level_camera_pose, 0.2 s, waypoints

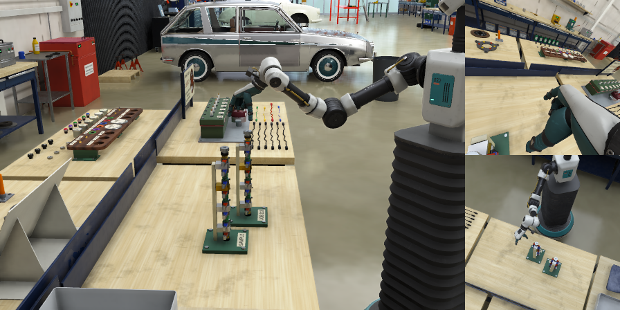R 23 463 1827, -16 97 -19, -75 1 66, 64, tips 15 -7 124, 15 100 125, 7 43 74, -10 40 66, -21 39 60. Base. Camera 1587, 0 32 95, 100 1 0
R506616707484597481425501566064t500500500i500500500m500500500r500500500l500500500 B500500500

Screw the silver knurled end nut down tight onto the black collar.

done
